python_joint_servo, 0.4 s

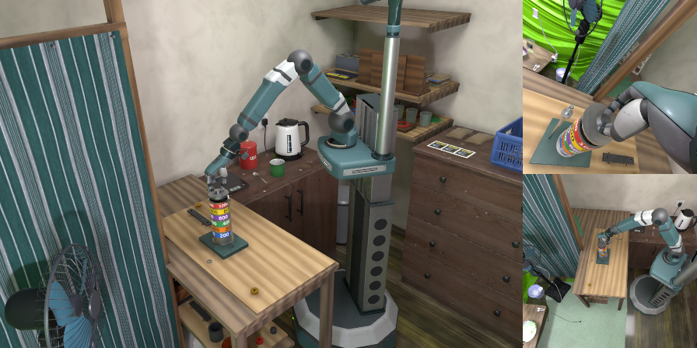R joints -16 30 107 6 7, 619 179 273, -1 7 -100, 98 18 0, 8, tips 16 31 124, 18 63 126, 6 45 63. Torso joints 792. Base. Camera 659 1692 1116, -13 -88 -46, -98 17 -5
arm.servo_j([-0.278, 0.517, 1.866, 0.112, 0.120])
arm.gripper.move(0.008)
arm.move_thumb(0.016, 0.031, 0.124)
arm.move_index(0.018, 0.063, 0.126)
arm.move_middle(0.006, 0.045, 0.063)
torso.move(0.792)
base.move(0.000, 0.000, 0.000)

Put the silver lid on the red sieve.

arm.servo_j([-0.276, 0.531, 1.876, 0.086, 0.118])
arm.gripper.move(0.000)
arm.move_thumb(0.020, 0.056, 0.115)
arm.move_index(0.020, 0.038, 0.115)
